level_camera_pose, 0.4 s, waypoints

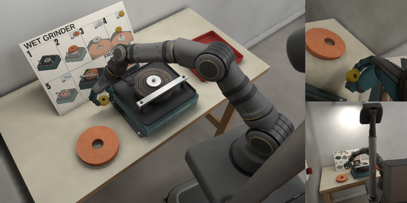R -172 809 582, 2 100 -2, -92 1 -38, 34, tips 15 16 105, 21 62 105, 5 63 105. Base. Camera 881, 1 81 58, 100 -2 0
R457702396502600498408501462034t500500500i500500500m500500500 B500500500

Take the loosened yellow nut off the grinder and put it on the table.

R454715395501600499408501462018t500507499i500497499m499496500
